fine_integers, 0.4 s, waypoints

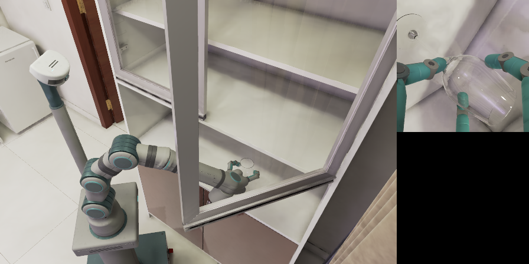R 690 93 133, 59 66 -47, 31 35 88, 74, tips 0 -40 178, 43 25 178, -44 25 178. Camera 337 -738 1269, 11 71 -70, 99 -16 -1
69014,9283,13270,8642,22570,13563,7376,0,-3986,17828,4329,2452,17840,-4402,2461,17813

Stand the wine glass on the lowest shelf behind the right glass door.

63305,2998,24345,8915,22342,13442,5901,0,-3096,17516,3014,1798,17496,-3000,1861,17513
